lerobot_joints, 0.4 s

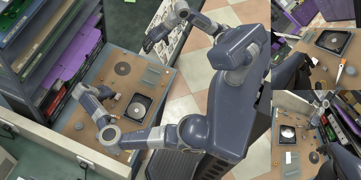R joints 78 56 -64 116 81 -91 -23, 397 -253 1106, 0 -1 -100, 64 77 0, 96, tips 15 -12 123, 21 106 124, 4 106 125, -13 107 122, -28 104 102. L joints 17 73 -95 45 118 -76 -97, 531 61 939, 0 2 -100, 45 89 2, 25, tips 17 -19 107, 16 -75 108, 6 -44 74, -10 -40 65, -22 -39 59. Torso joints 692. Base. Camera 129 654 2359, 18 -45 -88, -91 -42 3
{"right_j1.pos": 78.3, "right_j2.pos": 56.0, "right_j3.pos": -64.2, "right_j4.pos": 115.6, "right_j5.pos": 81.3, "right_j6.pos": -90.9, "right_j7.pos": -23.5, "right_grip.pos": 100, "right_thumb_x.pos": 15.0, "right_thumb_y.pos": -12.0, "right_thumb_z.pos": 123.1, "right_index_x.pos": 21.1, "right_index_y.pos": 105.7, "right_index_z.pos": 124.2, "right_middle_x.pos": 4.0, "right_middle_y.pos": 106.3, "right_middle_z.pos": 125.3, "right_ring_x.pos": -12.5, "right_ring_y.pos": 106.7, "right_ring_z.pos": 121.6, "right_little_x.pos": -28.1, "right_little_y.pos": 104.4, "right_little_z.pos": 102.2, "left_j1.pos": 17.0, "left_j2.pos": 73.1, "left_j3.pos": -95.1, "left_j4.pos": 44.7, "left_j5.pos": 118.5, "left_j6.pos": -75.9, "left_j7.pos": -96.7, "left_grip.pos": 27, "left_thumb_x.pos": 16.5, "left_thumb_y.pos": -18.7, "left_thumb_z.pos": 106.6, "left_index_x.pos": 16.4, "left_index_y.pos": -74.9, "left_index_z.pos": 107.7, "left_middle_x.pos": 6.1, "left_middle_y.pos": -43.5, "left_middle_z.pos": 73.7, "left_ring_x.pos": -10.0, "left_ring_y.pos": -40.1, "left_ring_z.pos": 65.4, "left_little_x.pos": -21.6, "left_little_y.pos": -38.7, "left_little_z.pos": 58.8, "t1.pos": 692.3, "forward.pos": 0.0, "left.pos": 0.0, "turn_left.pos": 0.0}

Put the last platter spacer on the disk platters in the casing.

{"right_j1.pos": 78.5, "right_j2.pos": 56.0, "right_j3.pos": -64.5, "right_j4.pos": 115.6, "right_j5.pos": 81.3, "right_j6.pos": -90.6, "right_j7.pos": -23.5, "right_grip.pos": 100, "right_thumb_x.pos": 14.9, "right_thumb_y.pos": -12.0, "right_thumb_z.pos": 123.1, "right_index_x.pos": 21.1, "right_index_y.pos": 105.6, "right_index_z.pos": 124.3, "right_middle_x.pos": 3.9, "right_middle_y.pos": 106.3, "right_middle_z.pos": 125.3, "right_ring_x.pos": -12.6, "right_ring_y.pos": 106.7, "right_ring_z.pos": 121.6, "right_little_x.pos": -28.2, "right_little_y.pos": 104.3, "right_little_z.pos": 102.2, "left_j1.pos": 9.4, "left_j2.pos": 71.5, "left_j3.pos": -92.5, "left_j4.pos": 28.3, "left_j5.pos": 119.5, "left_j6.pos": -81.6, "left_j7.pos": -107.7, "left_grip.pos": 27, "left_thumb_x.pos": 16.3, "left_thumb_y.pos": -19.1, "left_thumb_z.pos": 106.1, "left_index_x.pos": 16.4, "left_index_y.pos": -75.7, "left_index_z.pos": 107.9, "left_middle_x.pos": 6.1, "left_middle_y.pos": -44.0, "left_middle_z.pos": 74.7, "left_ring_x.pos": -10.1, "left_ring_y.pos": -40.3, "left_ring_z.pos": 66.3, "left_little_x.pos": -21.4, "left_little_y.pos": -38.5, "left_little_z.pos": 59.4, "t1.pos": 692.9, "forward.pos": 0.0, "left.pos": 0.0, "turn_left.pos": 0.0}
